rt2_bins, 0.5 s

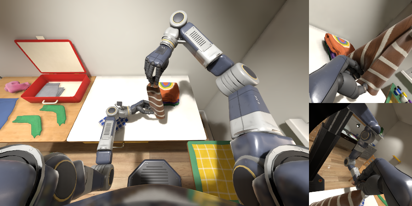R 435 -5 1124, -30 20 -93, -77 52 36, 0, tips 11 44 124, 21 45 124, 1 51 127, -12 47 122, -28 49 110. L 440 10 885, -34 -93 -17, -94 34 0, 21, tips 15 -29 124, 21 -65 125, 4 -64 125, -12 -65 122, -28 -66 109. Base. Head 0 54. Camera 107 0 1430, 58 0 -82, 0 -100 0

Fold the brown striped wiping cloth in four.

0 128 128 128 128 128 128 255 128 128 128 128 128 128 128 128 128 128 128 128 128 128 128 123 127 129 128 128 128 235 128 124 128 128 134 128 128 134 128 128 135 128 128 137 128 128 128 128 128 128
